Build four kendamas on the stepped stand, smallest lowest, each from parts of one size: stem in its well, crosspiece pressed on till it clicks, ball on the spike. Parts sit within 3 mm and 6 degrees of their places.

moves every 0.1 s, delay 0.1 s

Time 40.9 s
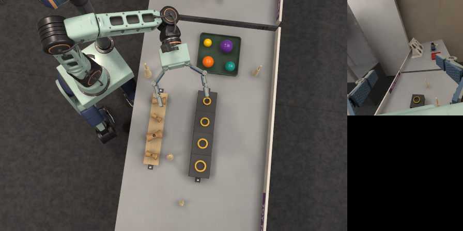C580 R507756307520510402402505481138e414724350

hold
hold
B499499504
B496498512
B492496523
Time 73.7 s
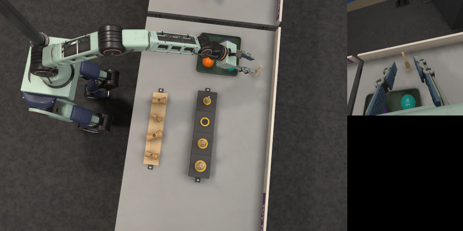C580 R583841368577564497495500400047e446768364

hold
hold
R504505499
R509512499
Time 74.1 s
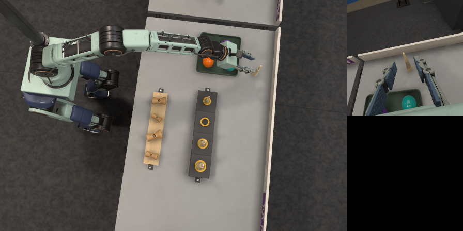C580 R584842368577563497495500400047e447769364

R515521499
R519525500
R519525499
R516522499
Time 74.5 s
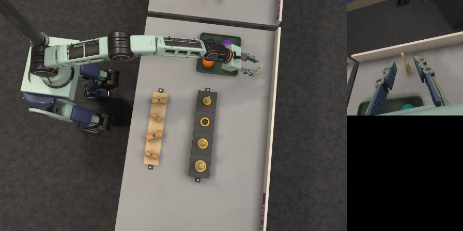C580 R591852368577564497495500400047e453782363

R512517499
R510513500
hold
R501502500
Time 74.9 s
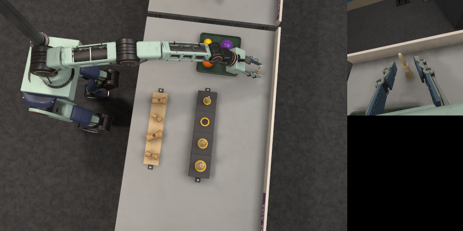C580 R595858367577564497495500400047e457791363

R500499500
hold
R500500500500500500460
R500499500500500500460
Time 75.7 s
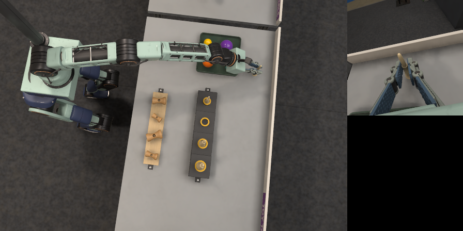C580 R595857367577563497495500400014e456791363

R500499500
R500492500
R498484498
R491476491500501500500
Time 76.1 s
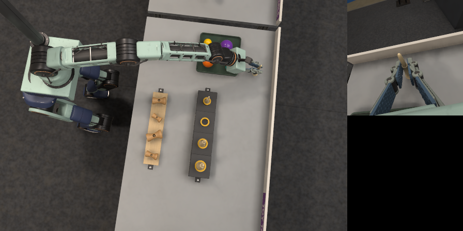C580 R595854367577563497495500400014e456789363

R482474483500502500500
R473480474500502501500
R467490467500503501500
R464495465500503501500
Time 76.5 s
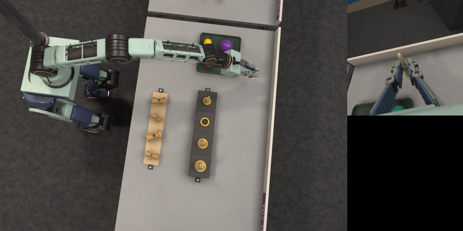C580 R584845356577563494492500400013e448770359

R464495466500504501500
R465495465500504501500
R465495465500503501500
R464495464500503501500
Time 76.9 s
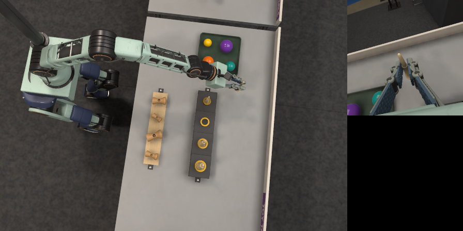C580 R568843341577563490487500401013e438756355

R464495465500504501500
R465495465500504501500
R465495466500503501500
R465496465500503501500
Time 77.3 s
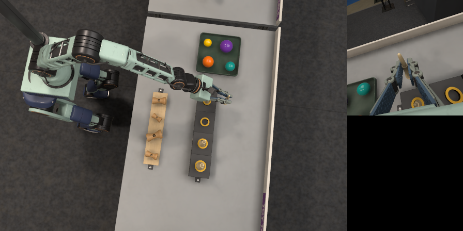C580 R552841326576563486482500402013e428747350

R465498466500503500500
R467503468500503500500
R470506470500504500500
R477507477500503501500
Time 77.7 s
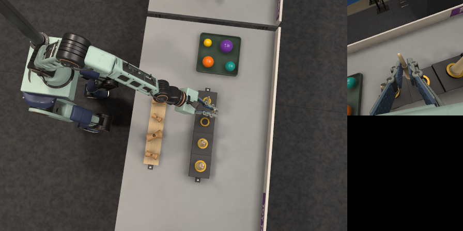C580 R537841312576563482477501403014e420742345

R485507486
R493504493
R499501498500501500500
R500500500
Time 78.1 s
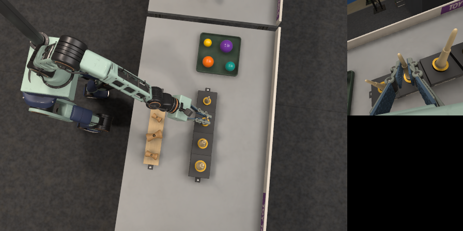C580 R533843308575564481475500403014e419741343

hold
hold
R500502500
R501504500
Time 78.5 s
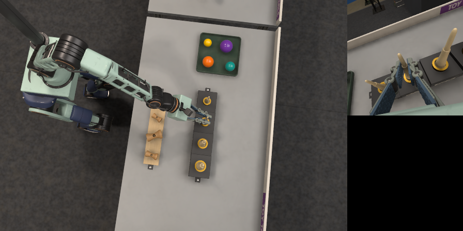C580 R533844308575564481475500403014e419741344

R501505500
R500505500
R499506500
R500506501
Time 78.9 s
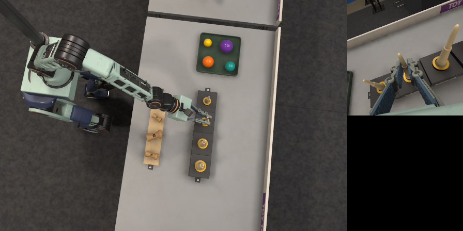C580 R533846308575564481475500403014e421742344

R500506501
R500506500
R500505499
hold
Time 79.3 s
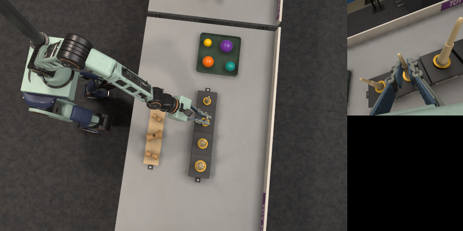C580 R534848308575564481475500403014e423743345

hold
R500500500501500500522
hold
hold
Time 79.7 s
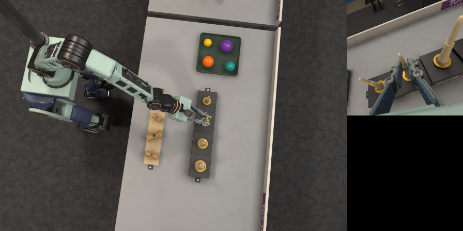C580 R534848308575564481475501403025e422743344

hold
hold
hold
R492498502500500500513
R483494505
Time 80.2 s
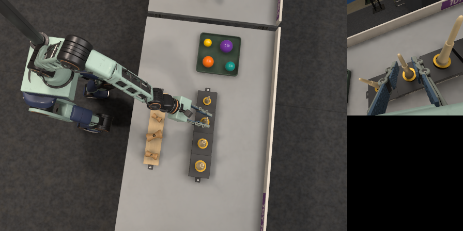C580 R532848308575564482475501403037e422743344

R472490509
R463490512500499501500
R457493516500497502500
R456499519500496503500
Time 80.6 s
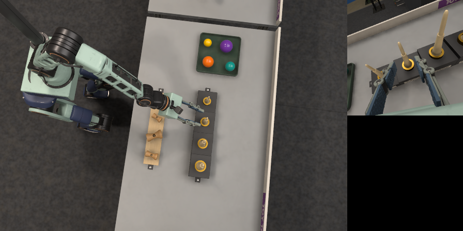C580 R519844312575564482476501403049e411735349

R455506522501494505500
R456509525501493506500
R457511525501492506500
R457514526501492506500
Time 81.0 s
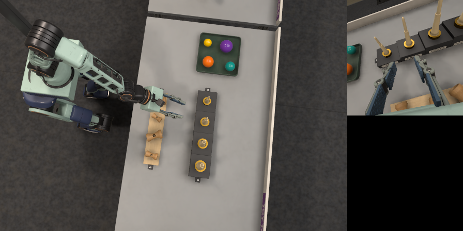C580 R500847322572569489485500401049e398729351

R459515523501493505500
R462516521501493505500
R471514515500494504500
R482511509500496503500
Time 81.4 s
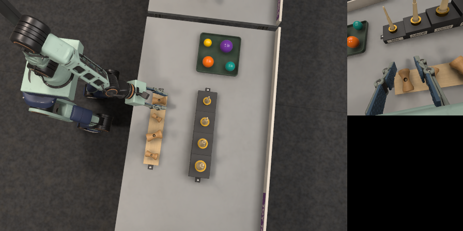C580 R483853331568574497495500400049e392727353

R491507505
hold
hold
hold
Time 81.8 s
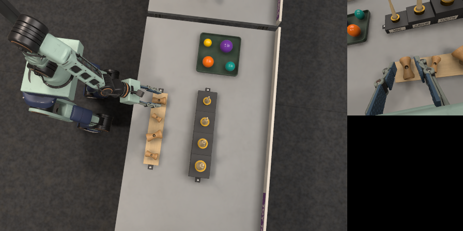C580 R479855333566575498497500400049e392727353

R501509501
R502518501
R502521500
R502519500
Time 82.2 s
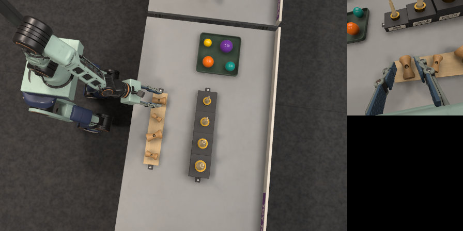C580 R480860333566575499498500400049e399730351

R501512500499500500500
R500504500
hold
hold
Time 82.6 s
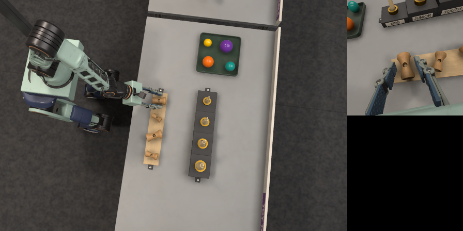C580 R480864334566575498498499400049e403731350

R500500499500500500460
R500500500500500500460
R500500500500500500460
R500500500500500500465
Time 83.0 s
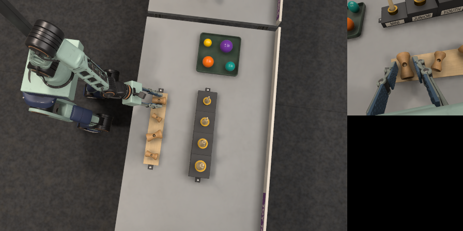C580 R480864333566575498498499400029e403731350

hold
hold
R500499500
R500491500
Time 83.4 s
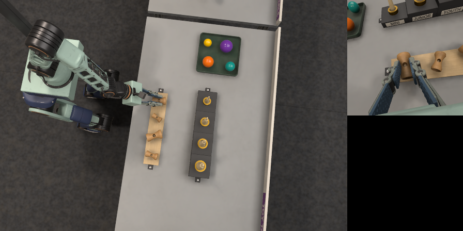C580 R480864333566575498498500400023e403731350

R501482500
R506473495
R514467488501500500500
R519469481501501500500
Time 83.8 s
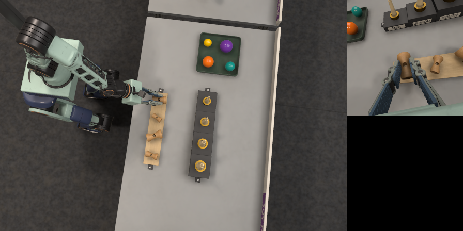C580 R482855332566575498498499400023e393728352

R522474477
R523477477500501500500
R523477476500502500500
R524476475500502500500
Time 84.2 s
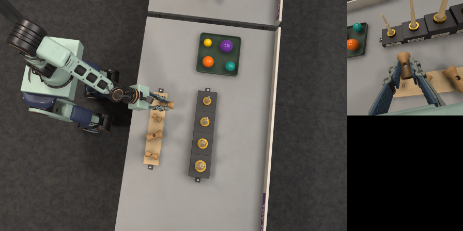C580 R493842320566575497495500400023e391728349

R525476473500502500500
R526475472500502500500
R529473470
R529473470499502500500
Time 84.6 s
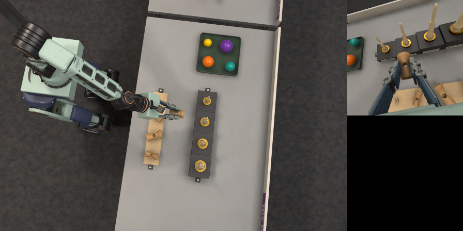C580 R504832309566575495493500400023e397729348

R529473470500503499500
R530474470500503499500
R530477469
R531482469499502500500e524514486
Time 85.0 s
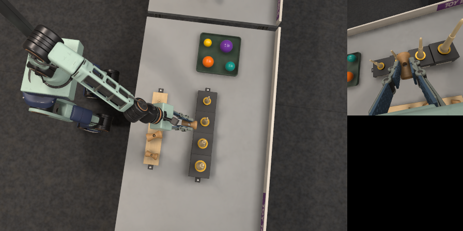C580 R517821296565575494490500401023e406734345

R529489470
R523497476500502499500
R516503485
R507503493
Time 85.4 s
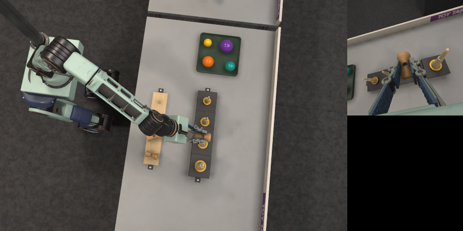C580 R529817284565576492488500401023e415740339

R502501497
R500499500
hold
hold
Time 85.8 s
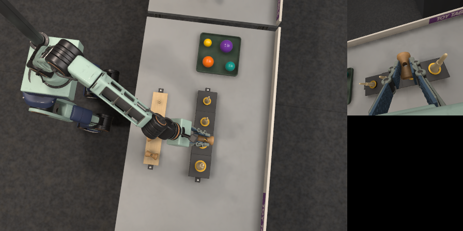C580 R529818283565575492487500401023e416740339

hold
R500505499499500498500
R501509499498500497500
R501511499
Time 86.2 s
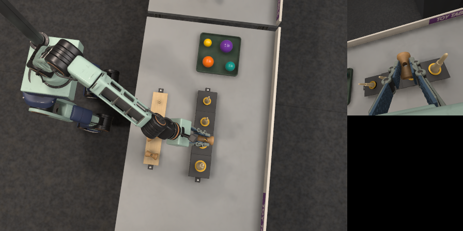C580 R529820283567573491487499401023e415740338

R500511500499500499500
R499517500
R500523500
R500527500
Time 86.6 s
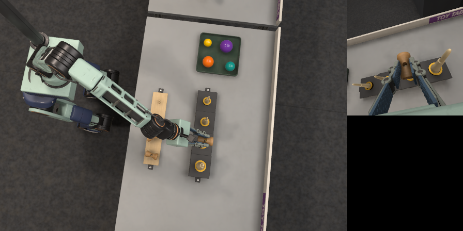C580 R529827283568573490487498401023e416741336

R500526500
R499521500
R499514501
R498511501
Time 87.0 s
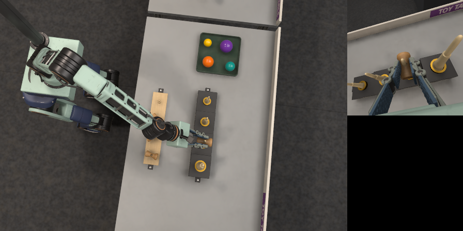C580 R529835283568572490487498401023e417743333

R499514500
R499515501
R499513501
R500507500
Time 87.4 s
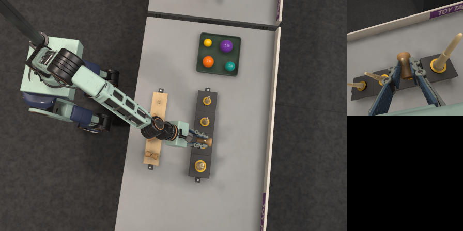C580 R529835283569571489487498401023e417743332

R501501500
R501500500
hold
hold
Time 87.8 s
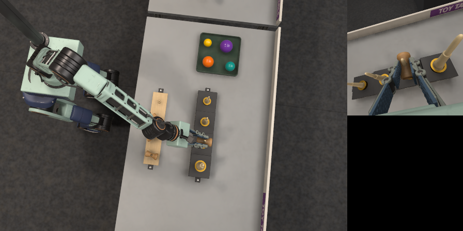C580 R529835283568573490487498401023e418744333

R500500499500500500521
hold
hold
hold
hold
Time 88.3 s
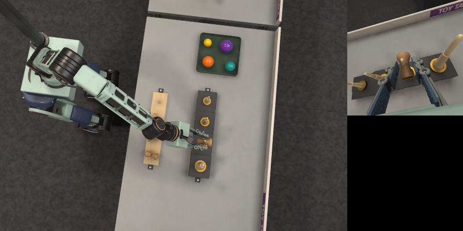C580 R529835283568573490487498401044e418744333

hold
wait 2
R492497501500500500509
R483494503
R470491504500499500500
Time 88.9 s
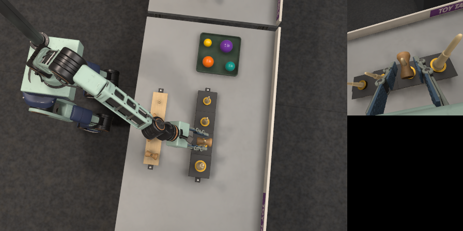C580 R527834283568573490487498401052e415741334

R461493505501498500500
R455501505501495500500
R453511507501492501500
R454520507501489501500
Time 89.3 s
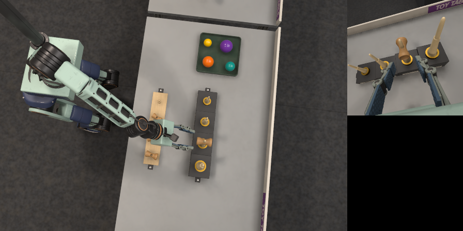C580 R509833285568573493492498400053e401735334

R456525508501487501500
R458528507501487501500e485502482
R458529508501487501500
R459527507502488501500
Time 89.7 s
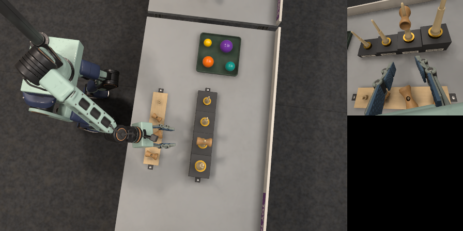C580 R490844289568574506511499401053e394735327

R463525507502489501500
R471519505501491501500
R480513503500494501500
R490506502500497501500
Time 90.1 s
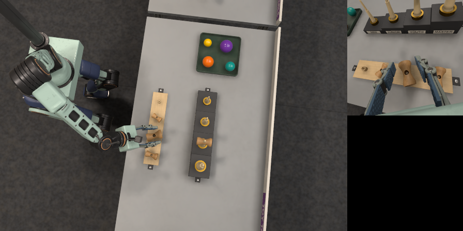C580 R475854291565574517526500403053e392736322

R497502501
hold
hold
R502509500
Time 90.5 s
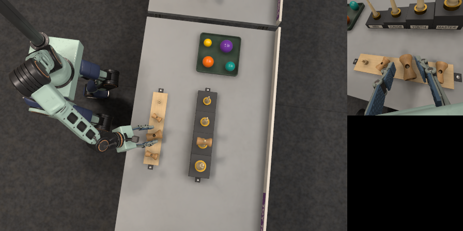C580 R474855292565574518527500404053e392736322

R503517500
R503520500500500499500
R502518500
R501511500
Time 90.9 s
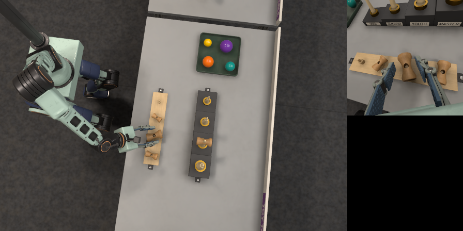C580 R475862292565574518527500404053e394740316

hold
R500500500
hold
R500500500500500500460
R500500500500500500460
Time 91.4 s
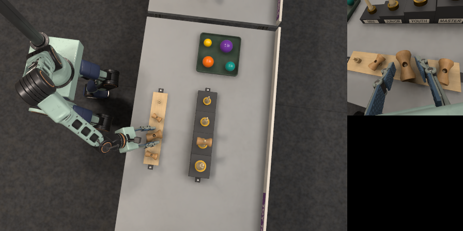C580 R475863292565574518527500404053e394741316

R500500500500500500460
R500500500500500500460
R500500500500500500467
hold
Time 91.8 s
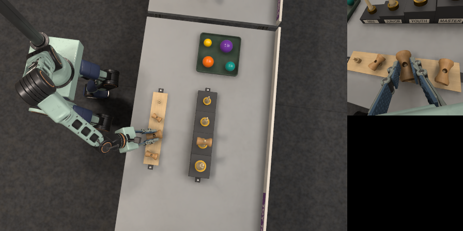C580 R475863292565574518527500404026e394741316

R500499500
R500491500
R501481499
R505468497500501500500
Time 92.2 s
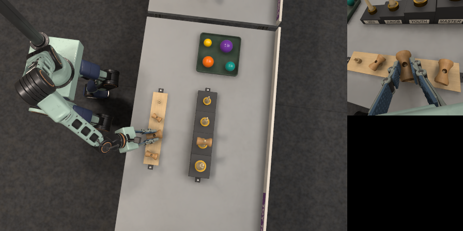C580 R475861292565574518527500404025e393739318

R511459493500503500500
R519455488500505500500
R525457484500507500500
R528459481500507500500
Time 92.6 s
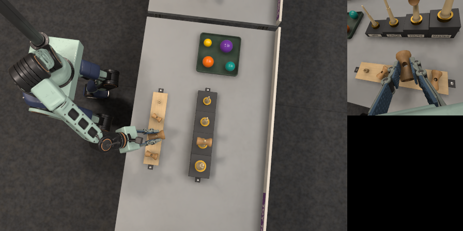C580 R482843288566574514521500402025e392734328

R530458481500508500500
R530460481500508500500
R532462479500508499500
R534463478500508499500
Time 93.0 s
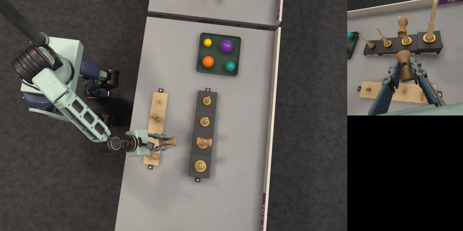C580 R495825279567574507510500400025e396733331

R534466477500508500500
R536469477500508500500
R538473475500508499500
R540483474499508499500
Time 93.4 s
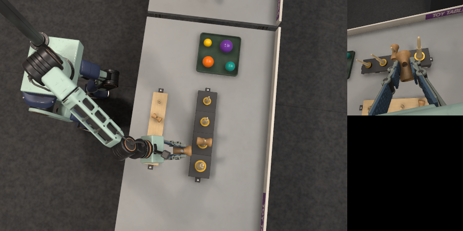C580 R510810269567575500498501400025e405738329

R539493475499508499500
R530502481499506499500
R519506487499504499500e513514490
R510505494
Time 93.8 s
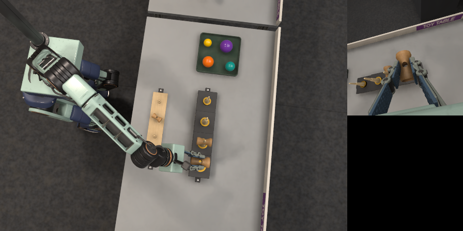C580 R525808259566575493489501401025e416747324

hold
hold
hold
R500505499500500498500
